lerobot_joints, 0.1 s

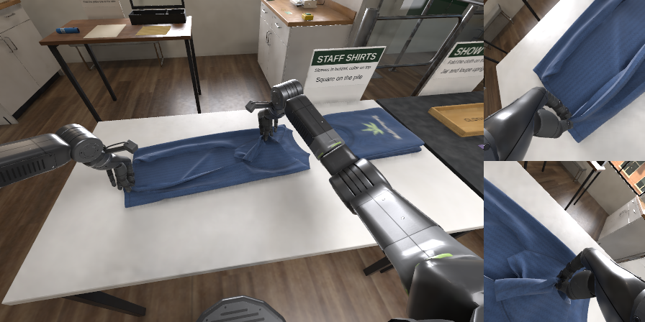R joints 61 17 -35 59 34 -78 11, 656 -189 85, -15 -2 -99, 98 15 -15, 0, tips 17 39 125, 22 51 126, 8 50 126, -12 47 122, -28 49 109. L joints 92 50 -110 88 79 -57 42, 516 290 49, -34 0 -94, -94 2 34, 0, tips 17 -38 126, 22 -54 126, 9 -53 126, -13 -47 122, -28 -49 109. Torso joints 298. Base. Head -9 46. Camera 91 -11 588, 66 -11 -74, -15 -99 1
{"right_j1.pos": 60.8, "right_j2.pos": 16.6, "right_j3.pos": -35.2, "right_j4.pos": 59.3, "right_j5.pos": 34.1, "right_j6.pos": -77.7, "right_j7.pos": 11.3, "right_grip.pos": 0, "right_thumb_x.pos": 16.9, "right_thumb_y.pos": 38.8, "right_thumb_z.pos": 125.2, "right_index_x.pos": 22.2, "right_index_y.pos": 50.8, "right_index_z.pos": 125.8, "right_middle_x.pos": 8.0, "right_middle_y.pos": 50.3, "right_middle_z.pos": 125.6, "right_ring_x.pos": -12.4, "right_ring_y.pos": 47.1, "right_ring_z.pos": 121.7, "right_little_x.pos": -28.0, "right_little_y.pos": 49.2, "right_little_z.pos": 108.7, "left_j1.pos": 92.1, "left_j2.pos": 50.3, "left_j3.pos": -109.7, "left_j4.pos": 88.0, "left_j5.pos": 78.9, "left_j6.pos": -57.1, "left_j7.pos": 42.0, "left_grip.pos": 0, "left_thumb_x.pos": 16.9, "left_thumb_y.pos": -38.3, "left_thumb_z.pos": 125.5, "left_index_x.pos": 22.0, "left_index_y.pos": -53.8, "left_index_z.pos": 126.4, "left_middle_x.pos": 8.9, "left_middle_y.pos": -53.1, "left_middle_z.pos": 125.8, "left_ring_x.pos": -12.6, "left_ring_y.pos": -46.8, "left_ring_z.pos": 121.6, "left_little_x.pos": -27.6, "left_little_y.pos": -49.2, "left_little_z.pos": 109.4, "t1.pos": 298.2, "forward.pos": 0.0, "left.pos": 0.0, "turn_left.pos": 0.0, "pan.pos": -8.7, "tilt.pos": 45.7}

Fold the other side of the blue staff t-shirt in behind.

{"right_j1.pos": 63.0, "right_j2.pos": 13.5, "right_j3.pos": -35.6, "right_j4.pos": 49.6, "right_j5.pos": 33.5, "right_j6.pos": -72.3, "right_j7.pos": 8.8, "right_grip.pos": 0, "right_thumb_x.pos": 20.7, "right_thumb_y.pos": 81.5, "right_thumb_z.pos": 100.5, "right_index_x.pos": 17.8, "right_index_y.pos": 25.7, "right_index_z.pos": 112.8, "right_middle_x.pos": 4.7, "right_middle_y.pos": 38.3, "right_middle_z.pos": 119.0, "right_ring_x.pos": -12.3, "right_ring_y.pos": 47.3, "right_ring_z.pos": 121.9, "right_little_x.pos": -28.0, "right_little_y.pos": 49.2, "right_little_z.pos": 108.7, "left_j1.pos": 91.1, "left_j2.pos": 48.3, "left_j3.pos": -109.4, "left_j4.pos": 84.5, "left_j5.pos": 80.7, "left_j6.pos": -57.7, "left_j7.pos": 40.4, "left_grip.pos": 0, "left_thumb_x.pos": 21.0, "left_thumb_y.pos": -82.7, "left_thumb_z.pos": 99.4, "left_index_x.pos": 18.4, "left_index_y.pos": -27.8, "left_index_z.pos": 113.3, "left_middle_x.pos": 4.8, "left_middle_y.pos": -40.3, "left_middle_z.pos": 119.6, "left_ring_x.pos": -12.6, "left_ring_y.pos": -46.8, "left_ring_z.pos": 121.6, "left_little_x.pos": -27.5, "left_little_y.pos": -49.1, "left_little_z.pos": 109.4, "t1.pos": 298.2, "forward.pos": -0.1, "left.pos": 0.0, "turn_left.pos": 0.0, "pan.pos": -8.8, "tilt.pos": 45.7}
